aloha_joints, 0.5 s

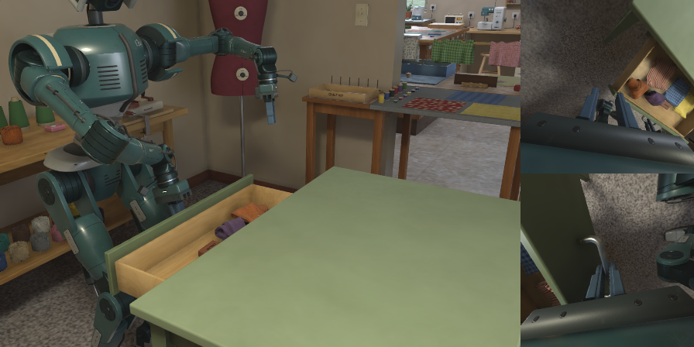R joints 66 9 -122 109 35 -76 29, 302 -2 711, 33 1 -94, -94 -1 -33, 10. L joints 85 93 -89 121 -91 75 53, 362 398 939, 17 -10 -98, 41 -90 16, 31. Torso joints 389. Base. Camera 1233 -976 1362, -52 78 -35, 83 55 -2
[1.480, 1.627, -1.558, 2.106, -1.595, 1.303, 0.919, 0.28, 1.159, 0.158, -2.122, 1.901, 0.615, -1.331, 0.508, 0.09, 0.389, 0.000, 0.000, 0.000]

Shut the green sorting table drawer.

[1.479, 1.625, -1.559, 2.104, -1.595, 1.302, 0.919, 0.28, 1.187, 0.154, -2.124, 1.810, 0.562, -1.299, 0.491, 0.00, 0.389, 0.000, 0.000, 0.000]
